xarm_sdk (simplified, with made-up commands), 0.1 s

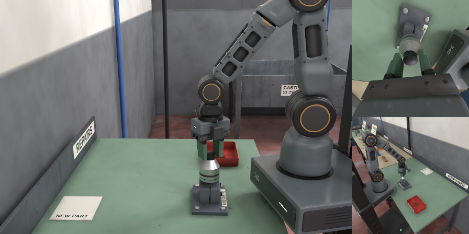R 319 -70 156, 0 0 -100, -97 -23 0, 38. Base. Camera 612 921 603, -18 -93 -31, -98 20 -1
arm.set_servo_cartesian([318.9, -69.7, 156.4, -179.9, -0.3, -76.7])
arm.set_gripper_position(344)
base.move(0.0, 0.0, 0.0)

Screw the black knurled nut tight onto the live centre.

arm.set_servo_cartesian([318.9, -69.8, 156.5, -179.9, -0.3, -55.0])
arm.set_gripper_position(0)
base.move(0.1, 0.0, 0.0)
